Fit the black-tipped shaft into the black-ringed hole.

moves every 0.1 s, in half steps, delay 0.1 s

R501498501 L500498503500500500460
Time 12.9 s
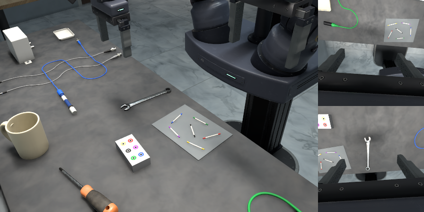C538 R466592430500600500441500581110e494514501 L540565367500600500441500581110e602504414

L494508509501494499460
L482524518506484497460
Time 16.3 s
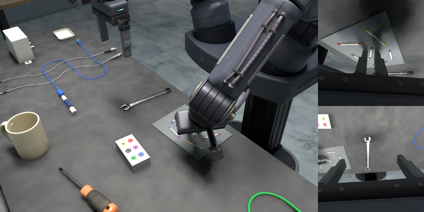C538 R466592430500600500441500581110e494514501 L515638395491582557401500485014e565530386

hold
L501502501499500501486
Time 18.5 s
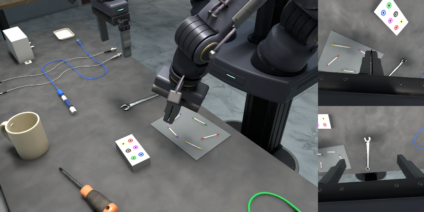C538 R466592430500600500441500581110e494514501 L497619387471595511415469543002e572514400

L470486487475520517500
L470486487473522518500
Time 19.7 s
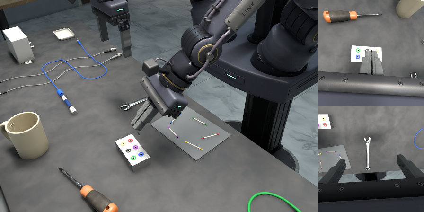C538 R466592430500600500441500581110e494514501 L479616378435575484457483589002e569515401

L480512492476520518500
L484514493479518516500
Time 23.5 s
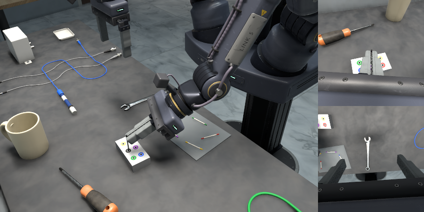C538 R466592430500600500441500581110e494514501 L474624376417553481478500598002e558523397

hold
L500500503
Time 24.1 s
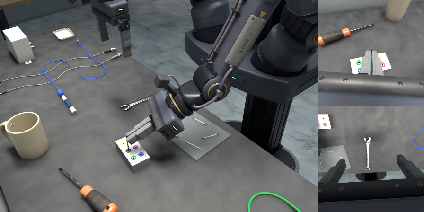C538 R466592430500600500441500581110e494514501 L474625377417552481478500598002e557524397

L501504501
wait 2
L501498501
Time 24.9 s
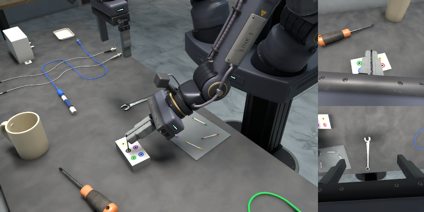C538 R466592430500600500441500581110e494514501 L474624377417553481478500598002e558523397

hold
L500502500
L500504500
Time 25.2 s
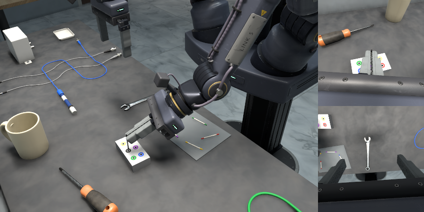C538 R466592430500600500441500581110e494514501 L474624377417553481478500598002e558523397

L500504500
L501504501
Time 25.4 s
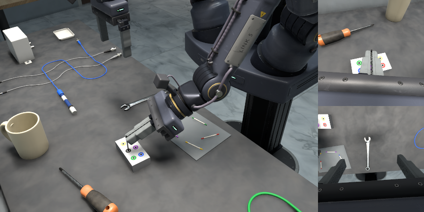C538 R466592430500600500441500581110e494514501 L474625376417553481478500598002e558524397

L501504501
hold
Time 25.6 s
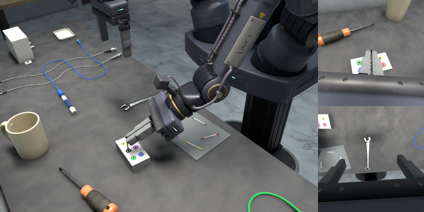C538 R466592430500600500441500581110e494514501 L474625376417553481478500598002e557524396

hold
hold
L501502501
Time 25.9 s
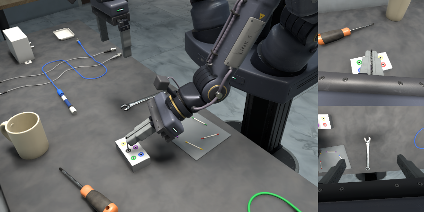C538 R466592430500600500441500581110e494514501 L474626376417553481478500598002e557524396

L501508501
L501510501
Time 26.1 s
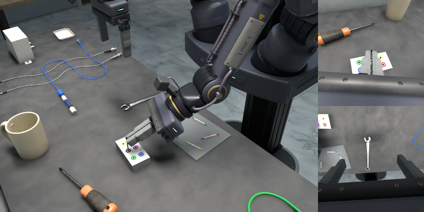C538 R466592430500600500441500581110e494514501 L474627376417553481478500598002e556525396

L501510501
L501508501
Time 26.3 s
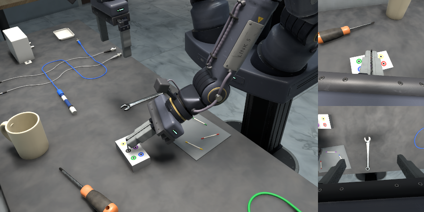C538 R466592430500600500441500581110e494514501 L474628376417553481478500598002e556526396

L501508501
hold
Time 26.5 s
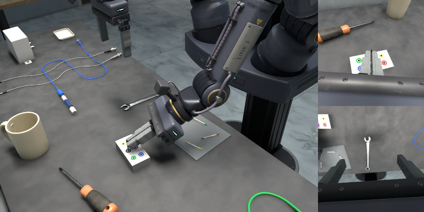C538 R466592430500600500441500581110e494514501 L474628376417552481478500598002e555526396

hold
L501502501501500499528
hold
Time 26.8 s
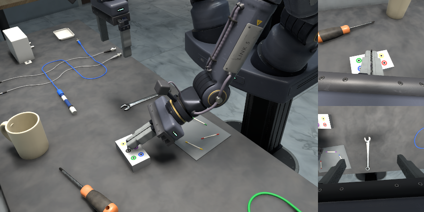C538 R466592430500600500441500581110e494514501 L474628376417552481478500598002e555527395

hold
hold
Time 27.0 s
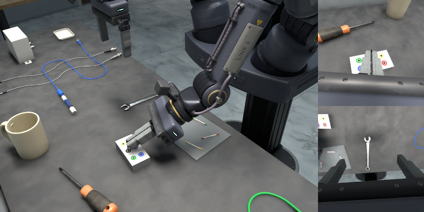C538 R466592430500600500441500581110e494514501 L474629376417552481478500598003e555527395

hold
hold
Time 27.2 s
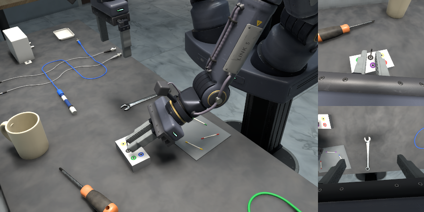C538 R466592430500600500441500581110e494514501 L474629376417553481478500598024e555527395

hold
hold
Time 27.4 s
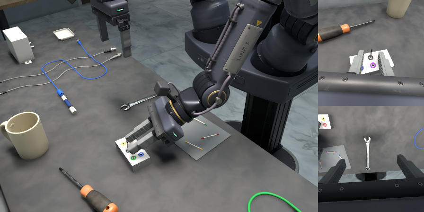C538 R466592430500600500441500581110e494514501 L474629376417553481478500598030e555527395

L513488504
L531468508
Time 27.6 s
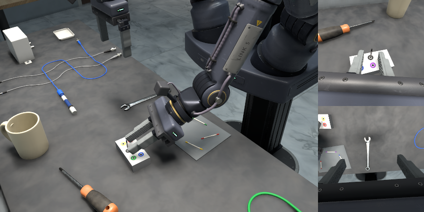C538 R466592430500600500441500581110e494514501 L474629376417553481478500598030e555527395

L550448513
L561436515e568446525
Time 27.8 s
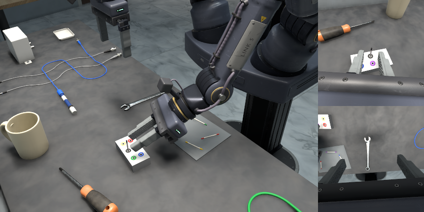C538 R466592430500600500441500581110e494514501 L477626377417553481478500598030e558524396

L559440514
L550450513
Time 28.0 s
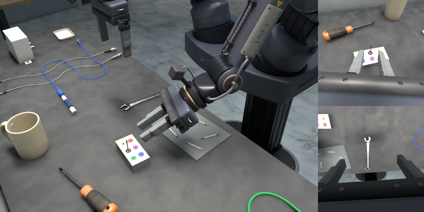C538 R466592430500600500441500581110e494514501 L484619379417553481478500598030e566518399

L534466508
L516484504
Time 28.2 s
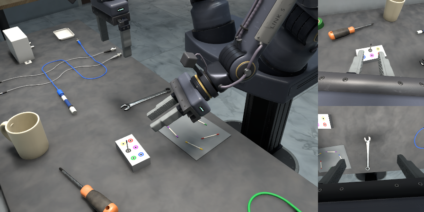C538 R466592430500600500441500581110e494514501 L490613380417553481478500598030e574513401

hold
hold
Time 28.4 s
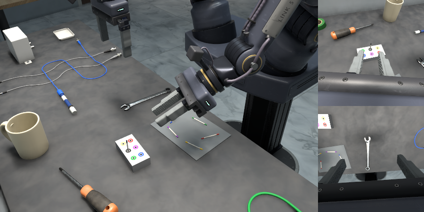C538 R466592430500600500441500581110e494514501 L492611380417553481478500598030e577512402

hold
hold
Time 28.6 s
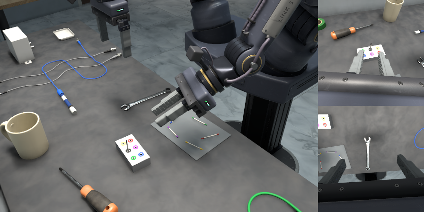C538 R466592430500600500441500581110e494514501 L491612380417553481478500598030e577512402

hold
hold
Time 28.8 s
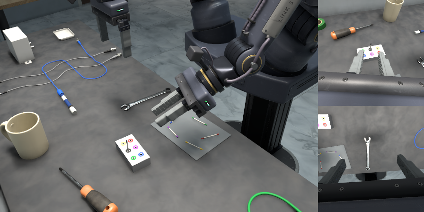C538 R466592430500600500441500581110e494514501 L491612380417553481478500598030e577512402

hold
hold
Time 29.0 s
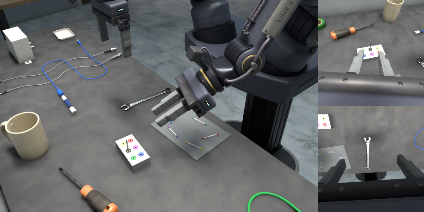C538 R466592430500600500441500581110e494514501 L491612380417553481478500598030e577512402

hold
hold
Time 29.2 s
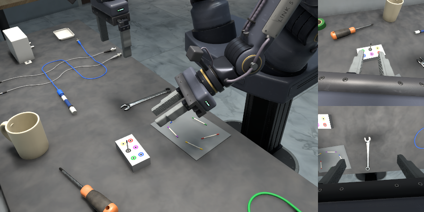C538 R466592430500600500441500581110e494514501 L491612380417553481478500598030e577512402

hold
hold
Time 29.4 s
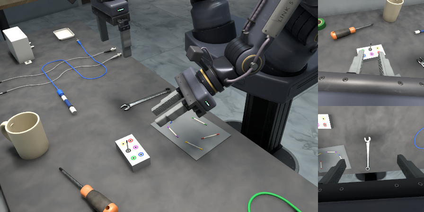C538 R466592430500600500441500581110e494514501 L491612380417553481478500598030e577512402

hold
hold
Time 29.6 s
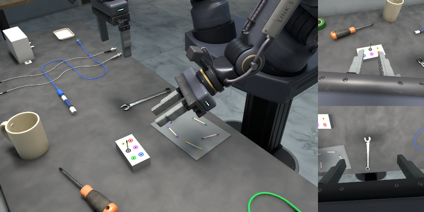C538 R466592430500600500441500581110e494514501 L491612380417553481478500598030e577512402

done
